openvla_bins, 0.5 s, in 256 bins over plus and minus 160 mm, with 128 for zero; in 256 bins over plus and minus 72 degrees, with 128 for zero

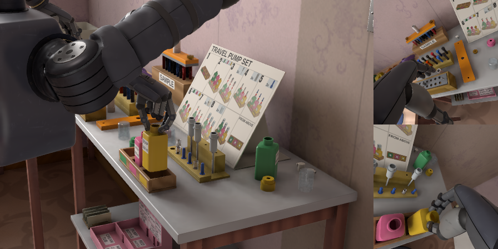R -73 3 1288, 0 94 34, 98 6 -18, 17, tips 15 28 124, 24 60 126, 6 61 125, -10 42 56, -22 42 51. L -366 -230 1609, -1 94 34, -73 22 -65, 96, tips 15 12 123, 21 -106 124, 4 -106 125, -13 -107 122, -28 -104 102. Base. Camera 1413, 1 -94 -34

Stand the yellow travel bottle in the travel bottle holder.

130 154 138 131 131 128 6 128 128 128 128 128 128 128 128 128 128 128 128 128 128 128 128 128 128 128 128 128 255 128 128 128 128 128 128 128 128 128 128 128 128 128 128 128 128 128 128
